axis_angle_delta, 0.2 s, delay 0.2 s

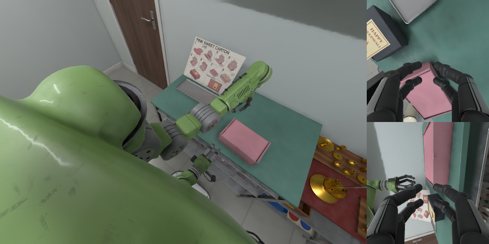R 333 33 928, 97 -8 -24, -24 3 -97, 20, tips 19 -18 146, 18 18 146, -18 18 147, -18 -18 147. L 627 68 957, 0 0 -100, 82 -57 0, 24, tips 19 20 147, 18 -20 147, -18 -20 147, -18 20 146. Base. Camera 86 34 1559, 38 32 -87, 63 -77 -1

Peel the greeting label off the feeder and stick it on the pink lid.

right position: -0.1 0.6 0.0; rotation: -0.98 -0.19 -0.07 0.3; gripper: 2.1; thumb: 0.0 0.0 0.0; index: 0.0 0.0 0.1; middle: 0.0 0.0 0.0; ring: 0.0 0.0 0.0
left position: -0.1 0.6 0.0; rotation: -0.97 -0.14 0.18 0.3; gripper: 2.4; index: 0.0 -0.1 0.0; middle: 0.0 0.0 0.1; ring: 0.0 0.0 0.1
base: 0.0 0.2 0.0
